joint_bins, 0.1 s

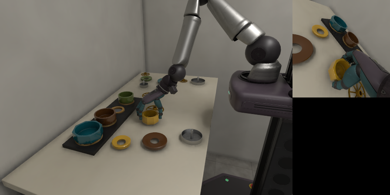R joints 21 52 36 124 22 -28 -51, 479 128 33, 4 1 -100, 92 39 4, 75, tips 15 2 125, 21 92 125, 4 92 125, -13 94 122, -27 88 110. Torso joints 728. Base. Camera 191 835 490, 36 -83 -42, -93 -38 -5

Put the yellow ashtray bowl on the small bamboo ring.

128 128 128 128 128 128 128 154 128 128 128 128 129 128 128 130 128 128 127 128 128 129 128 128 128 128 128
